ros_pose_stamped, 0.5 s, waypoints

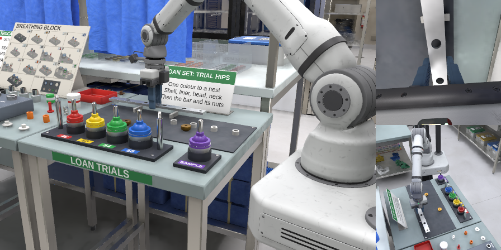R 679 -119 35, 0 0 -100, 19 -98 0, 28. Camera -105 752 359, 57 -76 -32, -80 -60 2
pose: {position: {x: 0.6790, y: -0.1188, z: 0.0352}, orientation: {x: -0.995, y: -0.096, z: -0.001, w: 0.002}}
gripper: {position: 0.0275}

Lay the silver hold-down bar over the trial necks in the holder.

pose: {position: {x: 0.6618, y: -0.0456, z: 0.1162}, orientation: {x: -0.995, y: -0.096, z: -0.001, w: 0.001}}
gripper: {position: 0.0189}
